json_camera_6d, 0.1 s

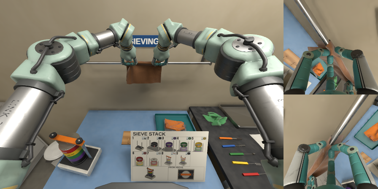R 108 -202 661, 0 25 97, 0 97 -25, 12, tips 0 -22 147, 7 7 142, -7 6 142. L -74 -203 661, 0 25 97, 0 -97 25, 12, tips 0 21 146, 9 -7 142, -9 -7 142. Base. Head 0 36. Camera 1552, 0 -81 -59
{"right": {"position": [0.108, -0.202, 0.661], "rotation": [1.000, -0.002, 0.001, 0.002, 0.967, -0.254], "gripper": 0.012, "thumb": [0.000, -0.022, 0.147], "index": [0.007, 0.007, 0.142], "middle": [-0.007, 0.006, 0.142]}, "left": {"position": [-0.074, -0.203, 0.661], "rotation": [-1.000, -0.003, 0.001, 0.003, -0.969, 0.248], "gripper": 0.012, "thumb": [0.000, 0.021, 0.146], "index": [0.009, -0.007, 0.142], "middle": [-0.009, -0.007, 0.142]}, "base": [0.000, 0.000, 0.000], "head": [0.001, 0.627]}

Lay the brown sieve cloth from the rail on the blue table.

{"right": {"position": [0.108, -0.202, 0.659], "rotation": [1.000, -0.004, 0.001, 0.004, 0.967, -0.257], "gripper": 0.000, "thumb": [0.000, -0.009, 0.141], "index": [0.003, 0.002, 0.140], "middle": [-0.004, 0.002, 0.140]}, "left": {"position": [-0.074, -0.205, 0.659], "rotation": [-1.000, -0.002, 0.001, 0.002, -0.968, 0.250], "gripper": 0.000, "thumb": [0.000, 0.009, 0.141], "index": [0.004, -0.003, 0.140], "middle": [-0.005, -0.003, 0.140]}, "base": [0.000, 0.000, 0.000], "head": [0.001, 0.625]}
